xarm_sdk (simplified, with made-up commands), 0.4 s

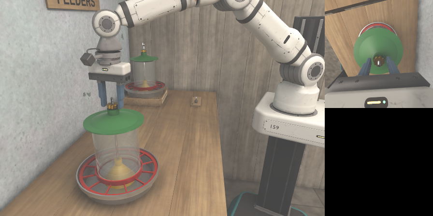R 579 -451 1059, 1 -2 -100, 26 -96 2, 44. Base. Camera 1032 21 1296, -78 -51 -37, -54 84 -1
arm.set_servo_cartesian([579.1, -451.1, 1058.7, 178.7, -0.1, 15.4])
arm.set_gripper_position(342)
base.move(0.0, 0.0, 0.0)

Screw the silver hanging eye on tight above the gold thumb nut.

arm.set_servo_cartesian([578.2, -451.7, 1081.5, 178.7, -0.1, 15.3])
base.move(0.1, 0.0, 0.0)
